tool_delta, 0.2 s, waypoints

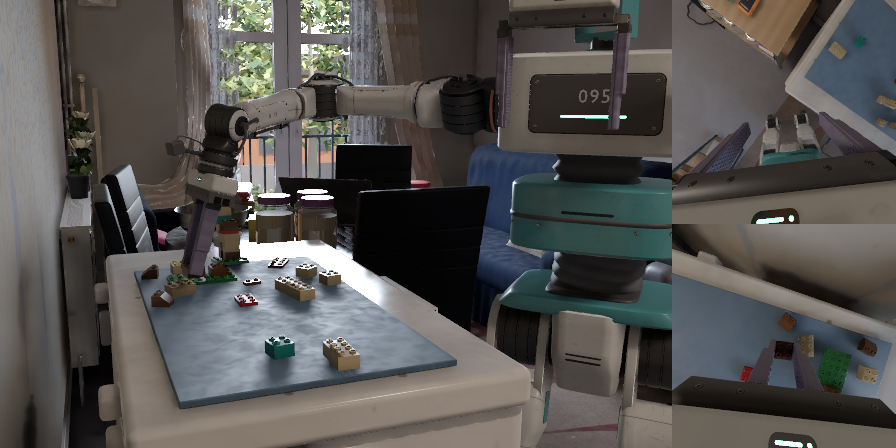R -254 295 1169, -24 96 -14, -50 0 87, 31. L 292 32 910, 0 100 0, -88 0 47, 128. Base. Camera 371, 0 19 98, 100 0 0

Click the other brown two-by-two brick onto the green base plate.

R491557498498500507492 L500500500500500500500 B500500500
